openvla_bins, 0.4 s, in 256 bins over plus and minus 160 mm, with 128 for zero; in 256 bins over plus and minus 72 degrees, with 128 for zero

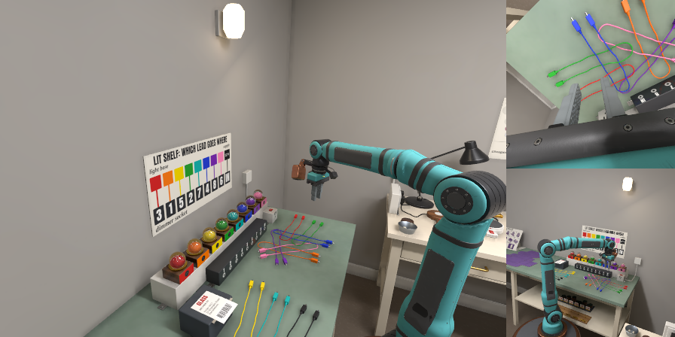R 288 129 1188, -3 95 32, -73 20 -65, 30. Camera 681, 1 -96 -29

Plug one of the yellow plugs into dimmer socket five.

78 175 74 138 149 142 69
